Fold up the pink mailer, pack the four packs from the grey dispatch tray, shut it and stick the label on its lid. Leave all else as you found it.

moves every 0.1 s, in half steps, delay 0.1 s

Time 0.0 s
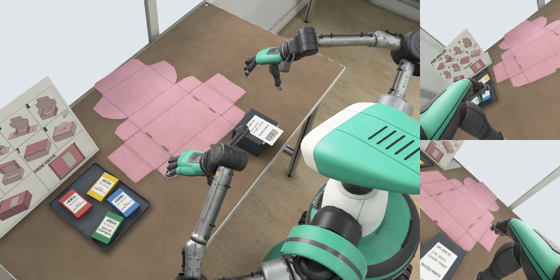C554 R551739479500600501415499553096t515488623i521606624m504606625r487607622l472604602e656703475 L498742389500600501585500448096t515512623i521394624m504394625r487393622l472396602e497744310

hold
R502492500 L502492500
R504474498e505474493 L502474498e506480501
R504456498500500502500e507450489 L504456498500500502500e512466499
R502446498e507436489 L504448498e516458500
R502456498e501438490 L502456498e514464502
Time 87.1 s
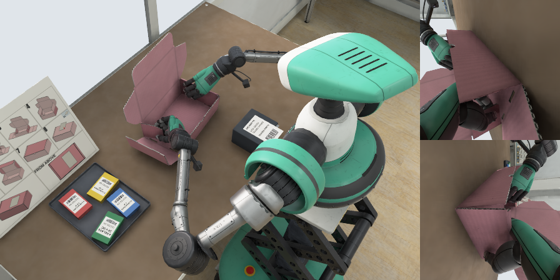C554 R493787510441573535450501414004t514538622i522556624m504557623r488559620l473558609e613760522 L467788459426561529455488411000t514462624i517449625m505450623r488454621l472451609e493756340

R501514494506498513500t508522490i498490495m501495498
R499514494506498513500t507521491i498491496
R500516496508498513500t503520492m500497499
R502518496508498515500t502520492i500492497
R502520496508498515500t501519492 Lt501484494
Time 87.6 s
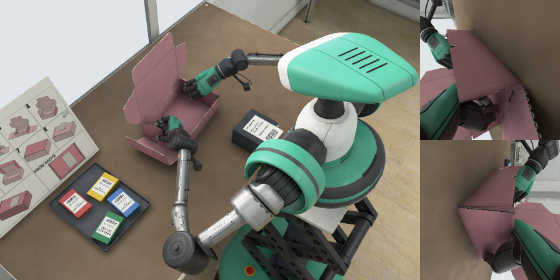C554 R492787509435566539449500414005t517537623i520556623m505557624r488558620l473558609e616761521 L467788459426561529455488411000t514462623i517449625m505450623r488454621l472451609e493756340

R502522496508496515500t501519492i500493498m500498499
R498502502500500498500 L498502502500500500500
R498502502498500496500
Rt501520493i500491497m500495499l500498500
hold
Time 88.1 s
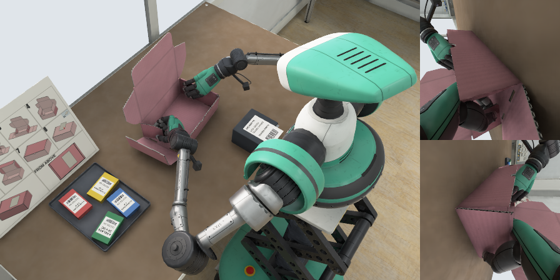C554 R492787510437567539448501414004t517537623i521556624m504557624r488558620l473558609e616761521 L467788459426561529455488411000t514463624i517449625m505450623r488454621l472451609e493756340

L500502500
hold
R500504500500498504500t501517493i499492497m500496498
R502508498501498506500t501515494i499493497m500497498
R504514498503498508500t501514495i499494498r500500501
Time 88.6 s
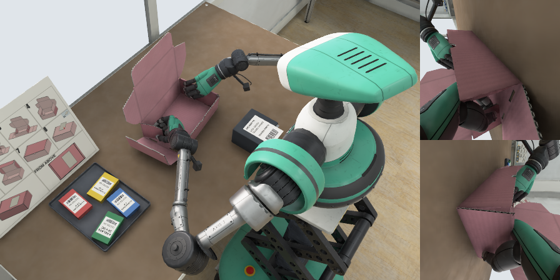C554 R492786509435565539449500414005t517536624i521556624m504557624r488558620l472557609e616761521 L467788459426561529455488411000t514463624i517449625m505450623r488454621l472451609e493755340

R504518498503496508500t501513495i500495498m500498499
R506522497503496508500i500496499
Rt500513496m500499500r500499500 Lt502484494
Rt500512496
Rt500512496i500497499
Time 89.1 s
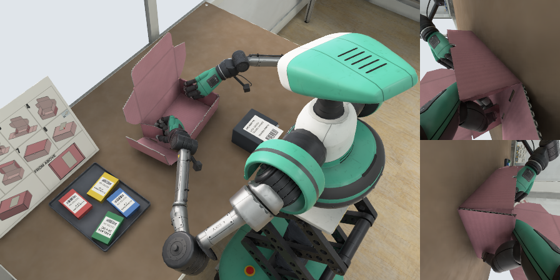C554 R492787509434565539449500414006t516536624i521556624m504557625r488557621l472557609e617761521 L467788459426561529455488411000t514463624i517449625m505451623r488454621l472451609e493756340

Rr500499500
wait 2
Rt500507498i500498499m500499500
Rt500501500i500499500m500499500
Rt500499500i500501500m500501500r500501500l500501500
Rt500499500i500502500m500502500r500502500l500502500
Rt500499500i500502500m500503500r500503500l500503500
Rt501499500i500502500m500503500r500504500l500503500
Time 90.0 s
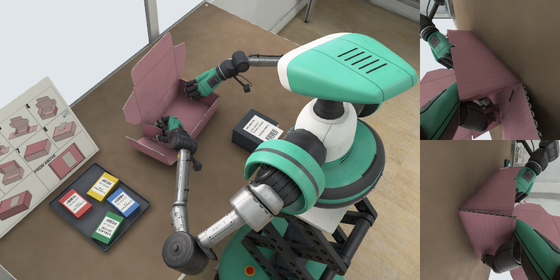C554 R492787509434565538450500414011t515532625i521559625m504559625r488559621l473558609e617761521 L467788459426561529455488411000t514463624i517449625m505451623r488454621l472451609e493756340

Rt500494499i500508500m500508500r500509500l500508500
Rt500489499i500513500m500511500r500510500l499513500
Rt500491500i499514500r500509500l500512500
Rt500495501i499510500
hold
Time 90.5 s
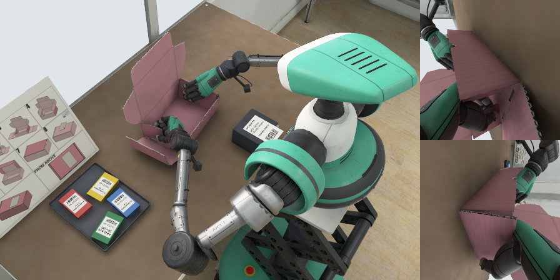C554 R493787508434564538450500413036t515522624i521575625m504570625r488571621l472573609e617761521 L467788459426561529455488411000t514463624i517450625m505451623r488454621l472451609e493756340

Rt500501500i500501500
Ri501496500
Ri501495501m500500501
R502512502500498502500i500495500
R502492498493498489500i500496500
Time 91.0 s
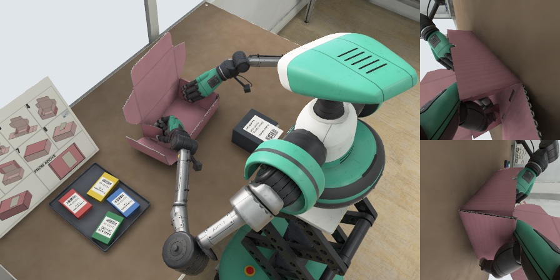C554 R493787508434566538450500413034t516523624i521573626m504571626r487571621l472573609e617761521 L467788459426561529455488411000t514463624i517450625m505451623r488454621l472451609e493756340

R500472496488498479500i500496500
R502458496485498474500i500497500
R504460496482498470500i500497499
R505466495482500468500
R505468495482500468500i500498499
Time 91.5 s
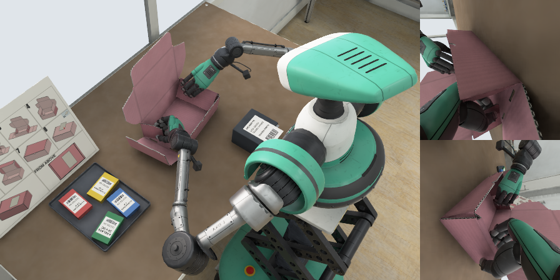C554 R494779506454585526451499413033t516523624i521570625m504571626r488571621l472573609e607756524 L467788459426561529455488411000t514463624i517450625m505451623r488454621l472451609e493755340

R505468495482498468500
R504468496482498468500i500499500
R504470496482500468500
R504470496482500468500t499501500i500501501
R504470496482500466500
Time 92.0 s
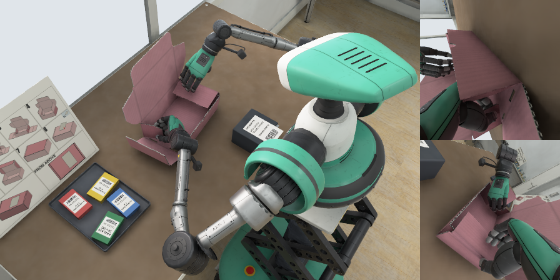C554 R497771505480598510451499413033t515522625i521569625m504571626r488571621l472573609e594749523 L467788459426561529455488411000t514463624i517450625m505451623r488454621l472451609e493755340

R504474496487500471500i500501500
R502488498492500485500
hold
R500500502
hold
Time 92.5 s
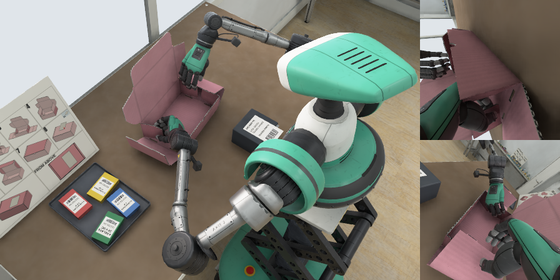C554 R498768504493600503451499413033t515523625i521570625m504571626r488571621l472573609e588746522 L467788459426561529455488411000t514463624i517450625m505451623r488454621l472451609e493755340

hold
hold
R502500500
hold
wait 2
R524498529487504506500
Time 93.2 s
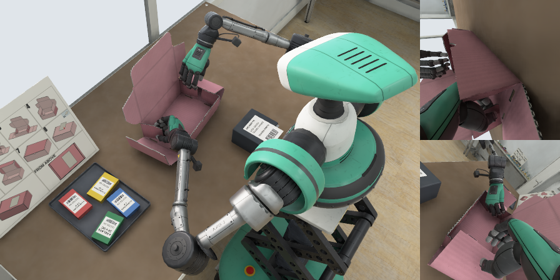C554 R498768504493600503450499413033t515523625i521570625m504571626r488571621l472573609e589746523 L467788459426561529455488411000t514463624i517450625m505451623r488454621l472451609e493755340

R545496559473508511500
R557498574467510514500
R557502572467510514500
R550512565468510516500e565518504
R543526557468510516500e556520499
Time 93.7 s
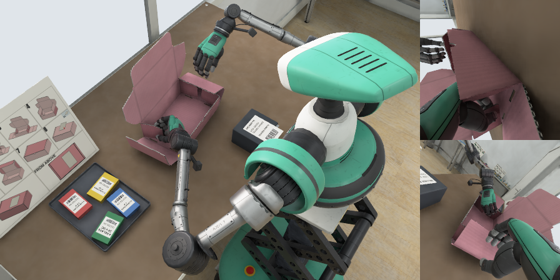C554 R511768519479595477446469422033t515523625i521570625m504571626r488571621l472573609e606752525 L467788459426561529455488411000t514463624i517450625m505451623r488454621l472451609e493755340

R534550548470508518500
R522570536470506520500
R503574512476502517500
R491562489481496512500
R481532472483490512500
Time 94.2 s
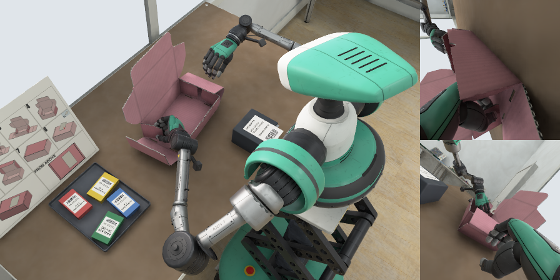C554 R515783524464582456451443434033t515523625i521570625m504571626r488571621l472573609e611761521 L467788459426561529455488411000t514463624i517450625m505451623r488454621l472451609e493755340

R475502463483486512500
R473486459483486512500
R473482459483486510500m500500499
R478472466489490505500
R485460474494492503500
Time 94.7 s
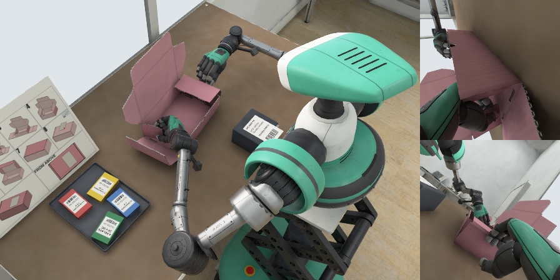C554 R508779514462571441464430438032t515523625i521570625m504570625r488571621l472573609e602765517 L467788459426561529455488411000t514463624i517450625m505451623r488454621l472451609e493755340

R485460474500494500500i500501500
R482466468506496497500e493488507
R477478462513498492500
R477486462519500490500t501501500
R480496466527500487500
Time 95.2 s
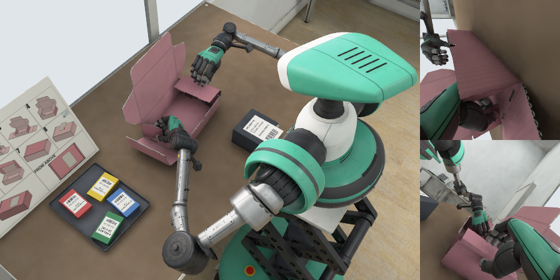C554 R503772505468577446463437432034t515522625i521571625m504571625r488571621l472573609e600762518 L467788459426561529455488411000t514463624i517450625m505451623r488454621l472451609e493755340

R485502474528500485500 Lt503483494i503514494m500502499r500503498
R492502485519502490500
Li501512495
Lt497482493i496506497r500499500
Rt500502499
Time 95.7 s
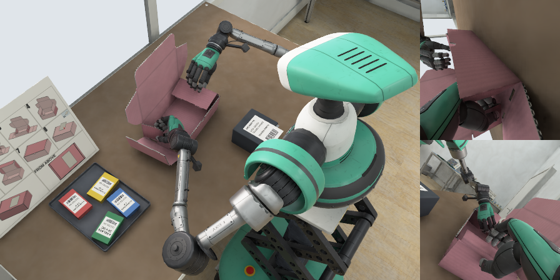C554 R502773502474587457458450424034t515522625i521571625m504571625r488571621l472573609e599759519 L467788459426561529455488411000t517463624i523449625m505452622r488456620l472451609e493755340

Li497509496
Lt499484494i498513495r501501500
R498500500502500500500
R496504496513500490500
R493508495526500483500
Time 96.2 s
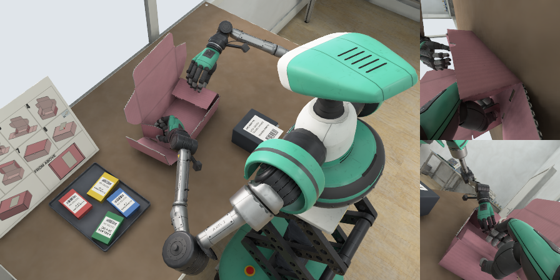C554 R501773502476589460457454422033t515523624i521571625m504571625r488571621l472573609e598758520 L467788459426561529455488411000t515462624i520448626m505451623r488454621l472451609e493755340

R491512495532500482500 Li500513494r500502499
R489514495534500484500
R490516497537502490500
R490518499538502496500m500501500r500498500l500498500
R488522501539502504500t500504500i500498500m500499500r500495500l500495500 Li499512495m500503499
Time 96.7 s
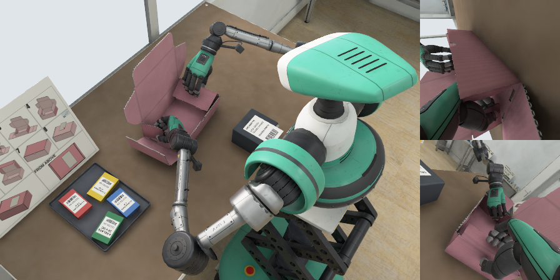C554 R499778503487599492452486413033t515523624i521571625m504571625r488571621l472573609e594753522 L467788459426561529455488411000t516463624i521449625m505451623r488455621l472451609e493755340

R486526502535504510500t500506499i500497499
R485532508529504521500t500506499e523504507
R482538514522502530500t500507499i500496500m500498500r500498500l500498500
R480540516520500534500t500505499i500498500m500499500
R480536516518500532500t500502500
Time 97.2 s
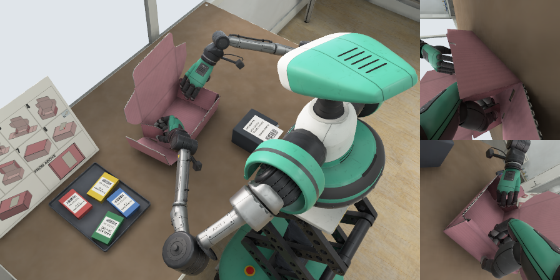C554 R494786506469593517451500413027t515527623i521568625m504569625r488566621l472568609e600755523 L467788459426561529455488411000t516463624i522449626m504451623r488455620l472451609e493756340

R487524512511500521500i500499500r500499500l500499500
Rt499499500r500499500
Ri500499500l500499500
Rt499498500
Rt500501500i500498500
R501502506t501506499i500495499m500499500
